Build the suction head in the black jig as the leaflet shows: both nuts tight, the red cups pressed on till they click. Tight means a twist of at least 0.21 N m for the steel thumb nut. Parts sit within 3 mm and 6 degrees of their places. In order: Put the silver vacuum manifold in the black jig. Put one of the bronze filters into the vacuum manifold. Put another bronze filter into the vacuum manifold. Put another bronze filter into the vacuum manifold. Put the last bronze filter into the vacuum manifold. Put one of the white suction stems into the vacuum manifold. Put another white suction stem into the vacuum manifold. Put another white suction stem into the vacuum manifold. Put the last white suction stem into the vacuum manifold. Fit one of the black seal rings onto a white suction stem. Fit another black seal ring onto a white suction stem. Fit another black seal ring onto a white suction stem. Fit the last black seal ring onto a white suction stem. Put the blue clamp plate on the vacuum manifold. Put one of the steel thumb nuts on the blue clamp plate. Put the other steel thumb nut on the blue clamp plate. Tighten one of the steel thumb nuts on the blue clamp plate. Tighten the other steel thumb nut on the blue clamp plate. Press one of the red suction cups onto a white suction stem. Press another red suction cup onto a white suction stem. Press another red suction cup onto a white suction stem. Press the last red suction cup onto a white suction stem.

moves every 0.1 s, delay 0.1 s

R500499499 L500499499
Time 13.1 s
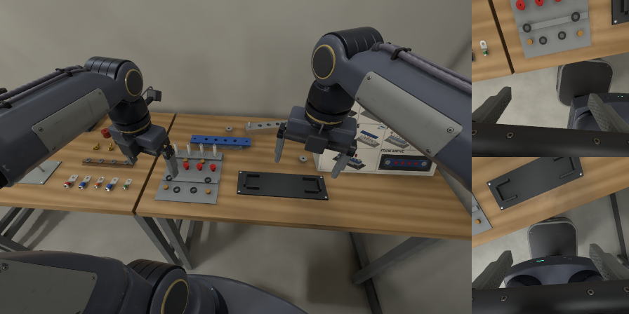C548 R535593325500600500593500464110e565537253 L447607335500600500593500464110e427540260

B503497500
B511490500
R502500499 B521480500
B531471499
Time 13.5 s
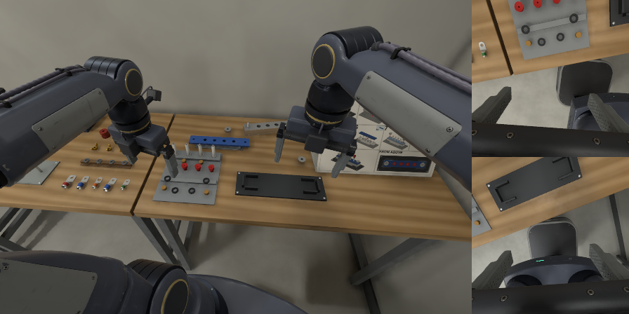C548 R536593326500600500593500464110e565537253 L447607336500600500593500465110e427540260

B538463499
B544458499
B547456499
B546457499
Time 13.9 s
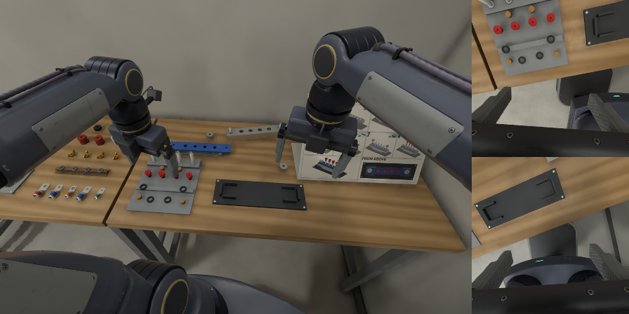C548 R536593325500600500593500464110e562537252 L447607335500600500593500464110e425540259

B542460499
B536466499
B527475499
B517484500
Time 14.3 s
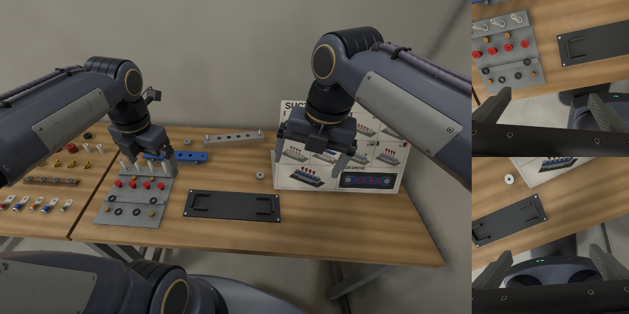C548 R535593325500600500593500464110e562537252 L446607335500600500593500465110e425540259

L498500498
hold
hold
hold
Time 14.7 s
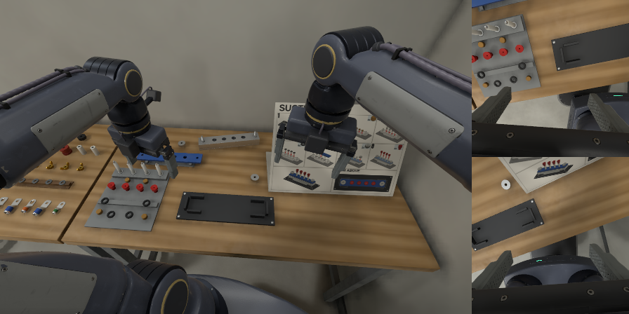C548 R535593325500600500593500464110e565537253 L447607335500600500593500464110e427540260

hold
hold
hold
R503510502500497500460 L507505510500505500500
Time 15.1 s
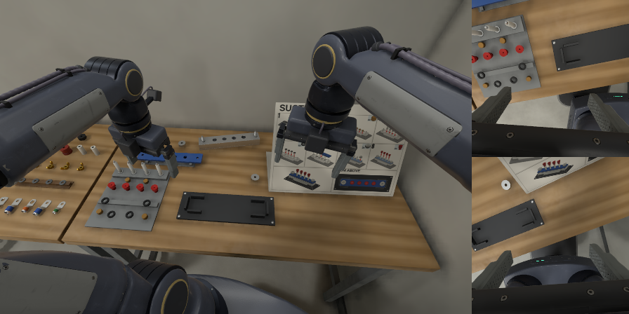C548 R535593325500600500593500464110e565537253 L447607335500600500593500464110e427540260

R507522506500493500460 L514512524501510500460
R511534511500489500460 L522519537500514500460
R512539513501487500500 L525522543500517500460
R512541513501487500500 L527523546501519500500
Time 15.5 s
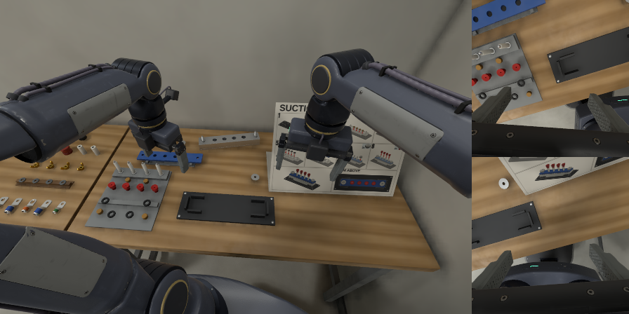C548 R538603329500600500597500475105e566537255 L453613347500600499587500451109e429539271

R511538512500488500460 L526523546501518500460
R509530509500490500460 L527523546501518500473
R506520506501493500471 L527523545501519500500
R503510502 L527523546501519500500
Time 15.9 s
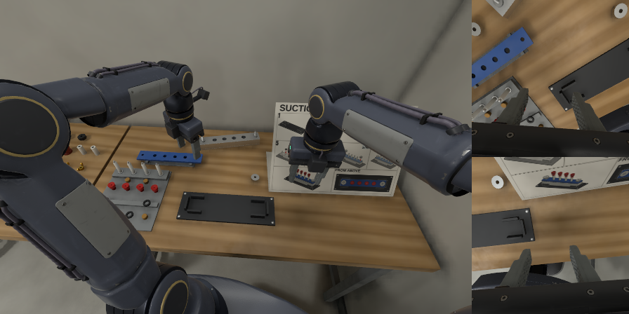C548 R542618333500600500600500491047e566539261 L464623366500600499571500430062e436540293

R502503499500499500500 L527524547501519500500
L527524547501519499500
R500499499 L527524547501519499500
L526522546501518500500
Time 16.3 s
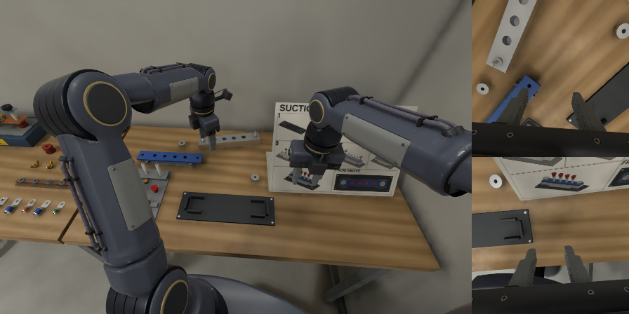C548 R543620334500600500600500493040e567540262 L475633385500600499550499413062e444548314

L527523546501518500500
L527522545501518500500
L525522543501518500500
L520516534501514500500
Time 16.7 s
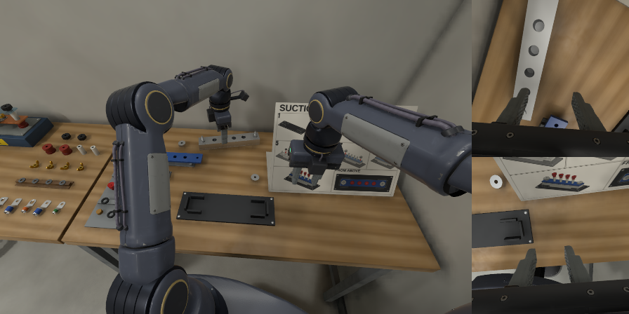C548 R543620334500600500600500493040e567540262 L486643404500600499526499403062e454562333

L514511525501510500500
L507505513
L502501504501502500500
hold
